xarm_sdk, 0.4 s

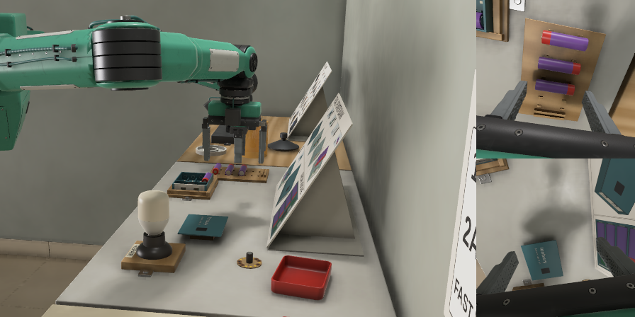R 594 -274 152, 0 0 -100, 92 -39 0, 110. L 710 67 63, 0 0 -100, 39 92 0, 78. Camera 265 -1423 460, 27 93 -25, 96 -28 2
right.set_servo_cartesian([594.2, -274.3, 151.8, -180.0, 0.1, 67.2])
right.set_gripper_position(850)
left.set_servo_cartesian([709.6, 67.4, 63.2, 179.8, 0.0, 157.1])
left.set_gripper_position(601)

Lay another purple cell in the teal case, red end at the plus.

right.set_servo_cartesian([594.4, -274.3, 151.8, -180.0, 0.2, 67.2])
left.set_servo_cartesian([717.3, 66.2, 47.3, 179.7, -0.1, 156.6])
